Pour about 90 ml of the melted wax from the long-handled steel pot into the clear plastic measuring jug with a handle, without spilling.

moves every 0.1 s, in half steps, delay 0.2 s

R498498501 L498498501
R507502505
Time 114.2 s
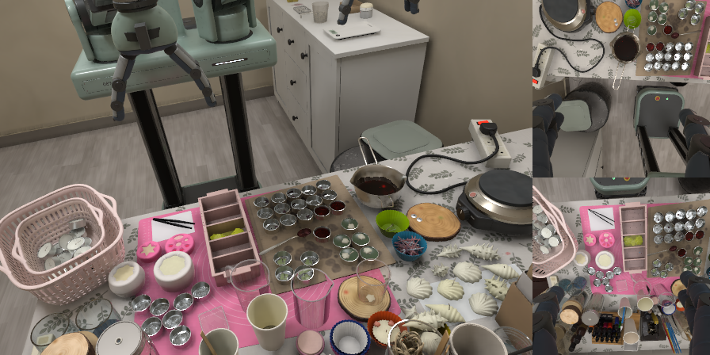C537 R455564390500600500597500523126t500425646i512574647m488574647e444510411 L553553451500600500403500477126t500575645i512426647m488426647e538503469

R520510512
R536520521500502500500
R553528531501504497500 L500498500
R570540542503510496500
R589550552503516494500
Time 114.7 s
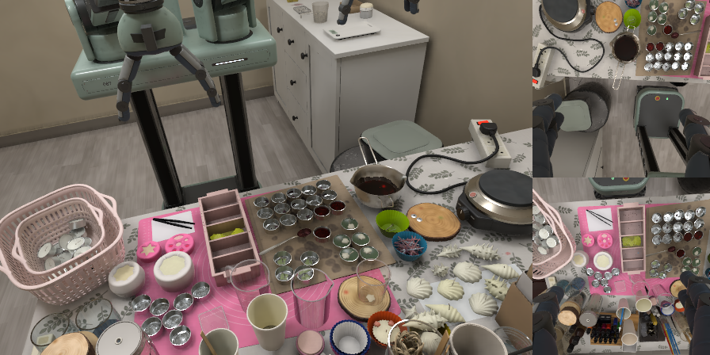C537 R458566392500600500598500522126t500425646i512574647m488574647e447513414 L553553451500600500403500477126t500575645i512426647m488426647e538503469

R602558559504524491500
R609562564505530488500
R611564563508540485500
R611564563510548481500
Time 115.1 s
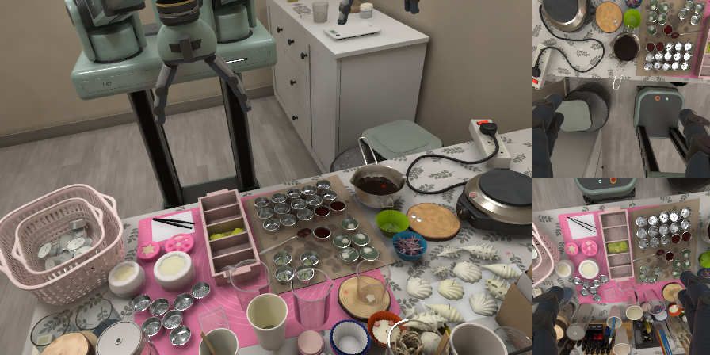C537 R472574400503600502599497513126t500425646i512574647m488574647e458520420 L553553451500600500403500477126t500575645i512426647m488426647e538503469

R608564562510556476500
R606564563511564474500
R600562560513570473500
R595560554514572472500
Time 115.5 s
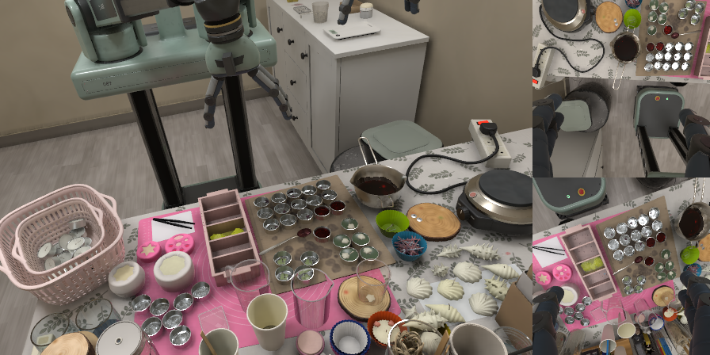C537 R490584409514599504598487487126t500425646i512574647m488574647e467530428 L553553451500600500403500477126t500575645i512426647m488426647e538503469

R587554549514572472500
R581552545513574470500
R575548544513574470500
R569546540513574470500
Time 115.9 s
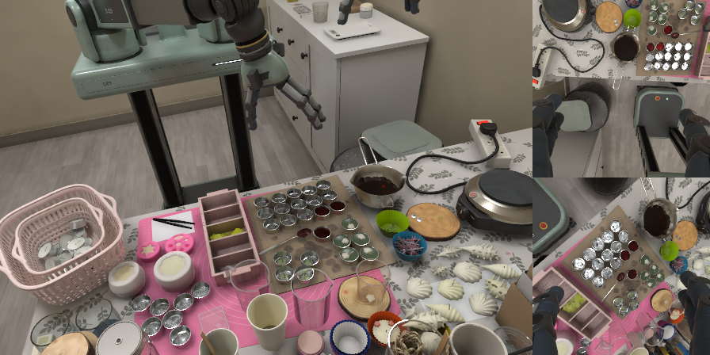C537 R505594418529596502583476450126t500425646i512574647m488574647e471539436 L553553451500600500403500477126t500575645i512426647m488426647e538503469

R565544538513572470500
R562544535513574470500
R559542534513574470500
R555540532514574472500
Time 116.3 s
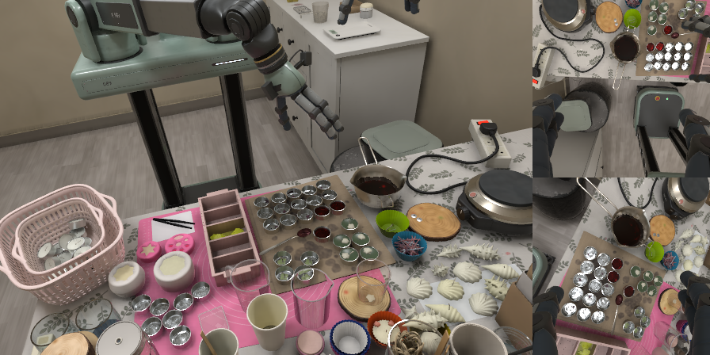C537 R517601424543590494552469421126t500425646i512574647m488574647e473549446 L553553451500600500403500477126t500575645i512426647m488426647e538503469

R555540530514572472500
R553540531513572470500
R552540529513574470500
R551538527513574470500
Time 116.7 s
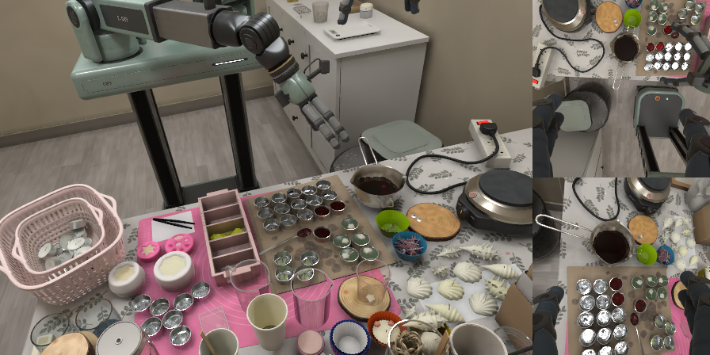C537 R527608428552584481512471405126t500425646i512574647m488574647e476558457 L553553451500600500403500477126t500575645i512426647m488426647e538503469

R550538525513574470500
R551538523513572470500
R551542523513572470500
R552544520513574470500
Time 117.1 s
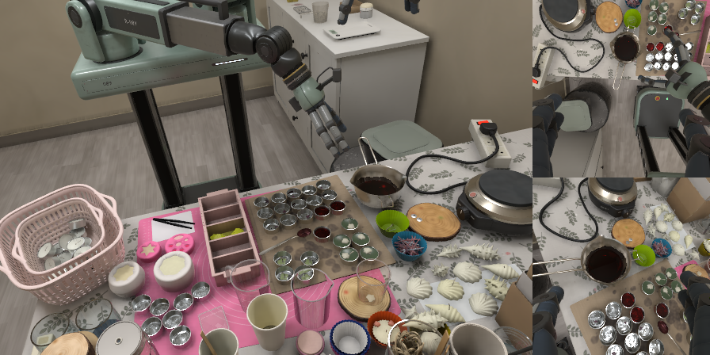C537 R535614432553577465470479407126t500425646i512574647m488574647e482566468 L553553451500600500403500477126t500575645i512426647m488426647e538503469

R550548517514570472500
R550550512513564473500
R542548507509550479500
R532542501
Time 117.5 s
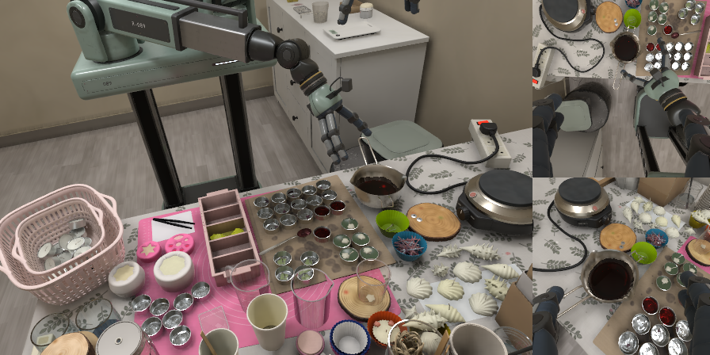C537 R543622435548572451435492424126t500425646i512574647m488574647e492574477 L554553452500600500403500477126t500575645i512426647m488426647e538503469

R519530497503516494500
hold
hold
hold
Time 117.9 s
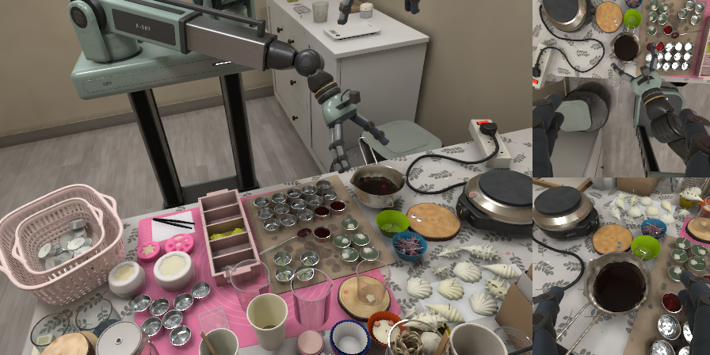C537 R548628435544571445422500437126t500425646i512574647m488574647e498580478 L554553452500600500403500477126t500575645i512426647m488426647e538503469

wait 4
R497496499
hold
hold
hold
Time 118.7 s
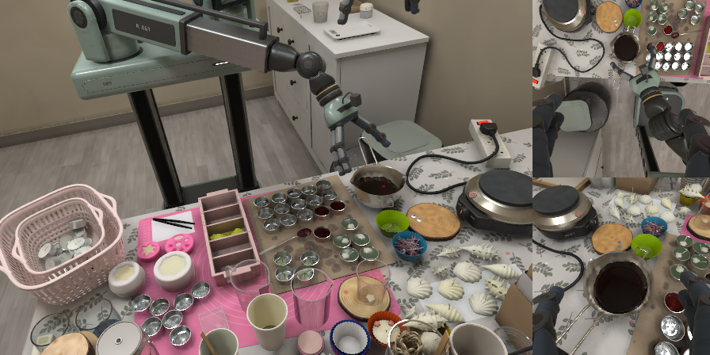C537 R548628434544571445422500437126t500425646i512574647m488574647e498580478 L554553452500600500403500477126t500575645i512426647m488426647e538503469

R502504499
R505510497
R511524494
R517538489
R520552482
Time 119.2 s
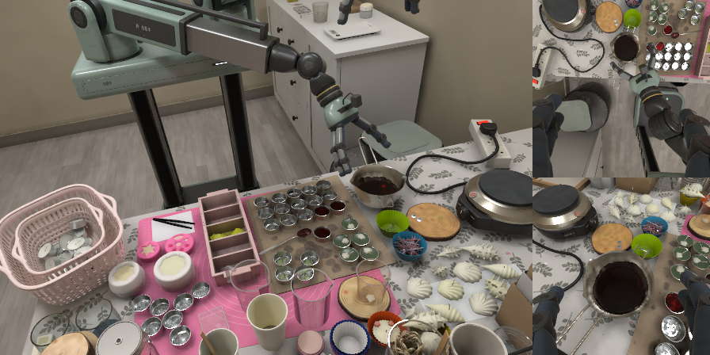C537 R549630434544571445422500437126t500425646i512574647m488574647e499581478 L554553452500600500403500477126t500575645i512426647m488426647e538503469

R523562476
R521562475
R519556476
R513542482
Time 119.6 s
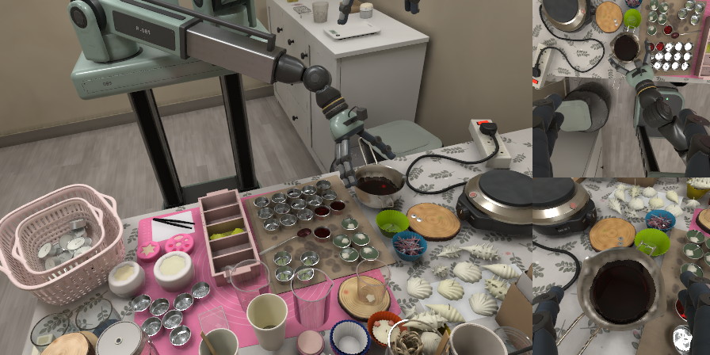C537 R552639431544571445422500437126t500425646i512574647m488574647e503589475 L554553451500600500403500477126t500575645i512426647m488426647e538503469

R509530486
R505516493
hold
hold
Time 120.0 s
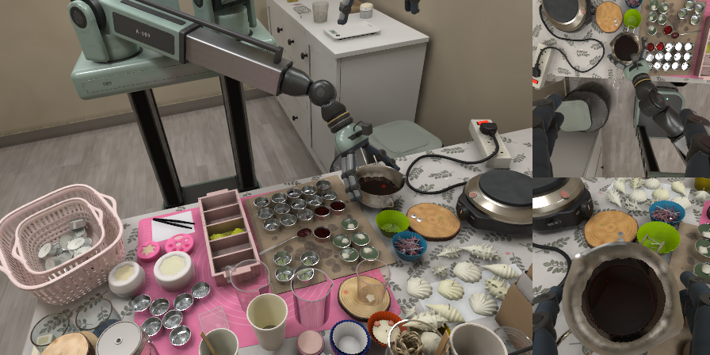C537 R554645429544571445422500437126t500425646i512574647m488574647e505595473 L554553451500600500403500477126t500575645i512426647m488426647e538503469

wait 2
Rt500505500i500495500m500495500
hold
Rt500504500i500496500m500496500
Rt500504500i500496500m500496500
Ri500496500m500496500
Rt500503500i500496500m500496500
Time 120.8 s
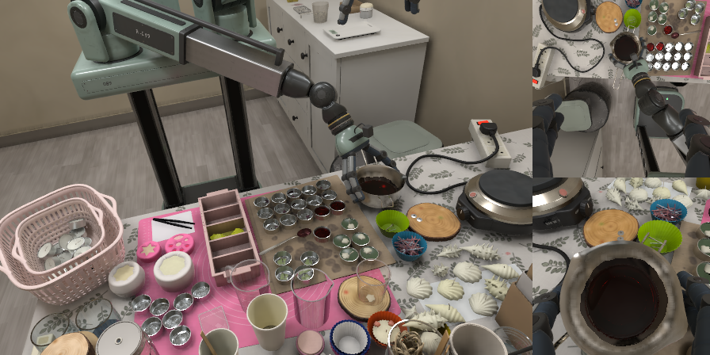C537 R555645428544571445422500437118t500432646i512567647m488567647e506595472 L554553451500600500403500477126t500575645i512426647m488426647e538503469

Rt500503500i500496500m500496500
Ri500496500m500496500
Rt500500499i500501500m500496500
Rt500498500m500497500
Rm500497500
Rm500496500
hold
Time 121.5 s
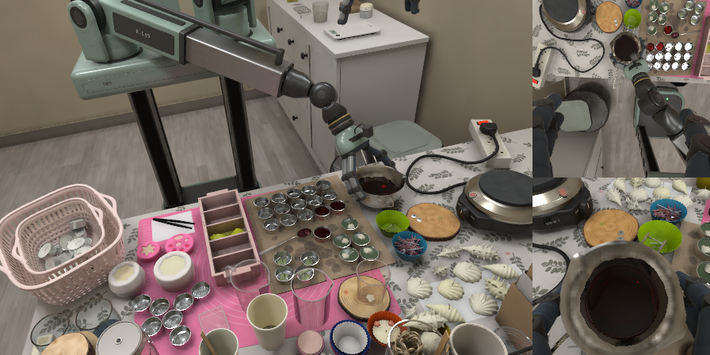C537 R555645428544571445422500437113t500433645i512565647m488560647e506595472 L554553451500600500403500477126t500575645i512426647m488426647e538503469

Rt500507501i500497500m500498500
Rt500517502i500491502m500493501
Rt500524502i500485502m500486501
R497494499t500521502i500483503m500483502
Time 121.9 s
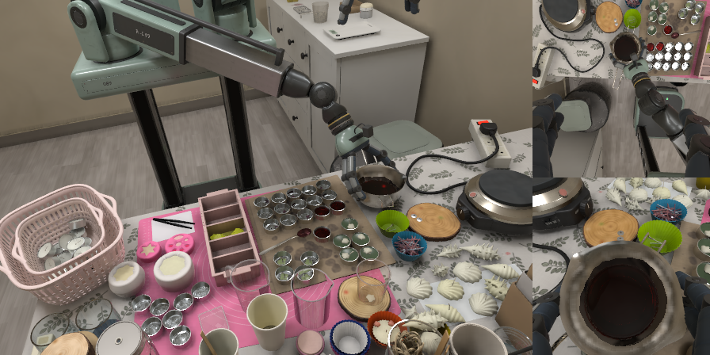C537 R555645428544571445422500437110t500435646i512563647m488558647e506595473 L554553451500600500403500477126t500575645i512426647m488426647e538503469

R497488499t500519501i500481502m500480501
R497474499
R497456499
R493438495
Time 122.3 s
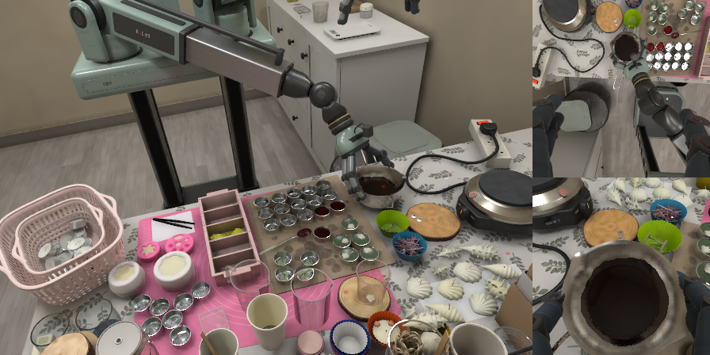C537 R554645428544571445422500437104t500440646i512563647m488558647e505594472 L554553451500600500403500477126t500575645i512426647m488426647e538503469

R484418488
R467410472
R448406458500496500500
R430414442500492500500
